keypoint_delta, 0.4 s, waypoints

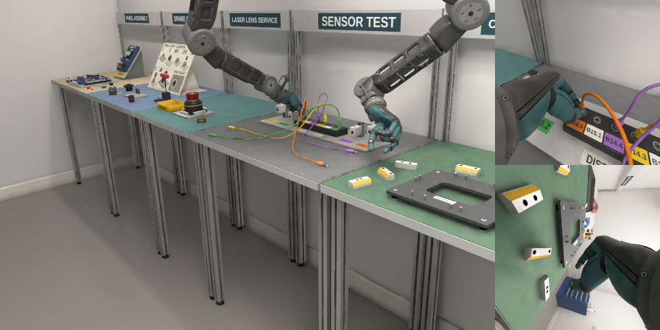R 353 442 1320, -50 59 -63, 78 0 -62, 15, tips 15 26 124, 15 68 125, 7 43 74, -10 40 66. L 202 482 1937, 59 80 -14, -25 2 -97, 0, tips 20 -37 123, 16 -56 125, 6 -45 63, -11 -43 56. Base. Camera 539, -2 34 94, 100 6 0

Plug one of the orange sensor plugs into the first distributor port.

R500500498500499501500499501t500500500i500500500m500500500r500500500 L503496498496502498497502498t499468483i507535479m500500500r500500500 B500500500
